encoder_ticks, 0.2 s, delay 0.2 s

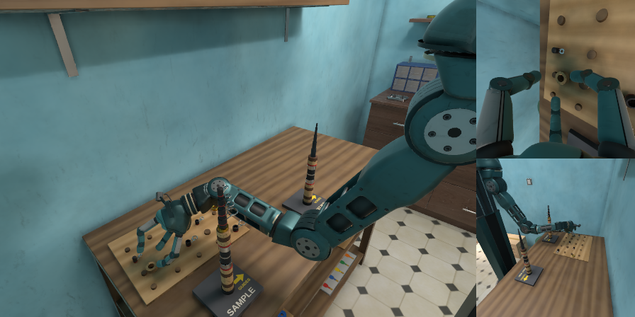R joints -4 22 80 68 -57 119, 601 199 65, 28 56 -78, -51 -60 -61, 56, tips 0 -36 153, 31 18 152, -31 18 153. Torso joints 614. Base. Camera 110 446 625, 53 -69 -49, -80 -60 -3
2006,2294,2958,2817,1394,3405,56,0,-36,153,31,18,152,-31,18,153,614,0,0,2048

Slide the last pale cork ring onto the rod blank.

1983,2308,2885,2845,1436,3348,44,0,-29,152,26,15,152,-25,14,152,614,0,0,2048
